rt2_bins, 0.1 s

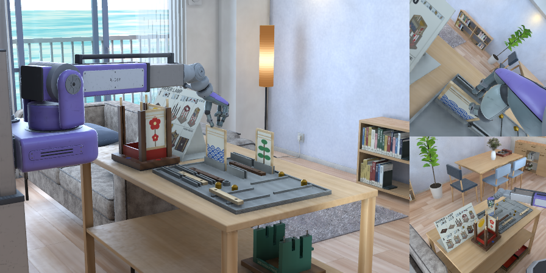R 768 241 963, 0 0 -100, 100 4 0, 20, tips 15 30 122, 24 65 123, 6 65 123, -9 31 78, -18 32 70. Base. Camera -508 -1671 1399, 53 82 -21, 84 -54 -1

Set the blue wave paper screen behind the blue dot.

0 128 128 125 128 128 128 199 128 128 128 128 128 128 128 128 128 128 128 128 128 128 128 128 128 128
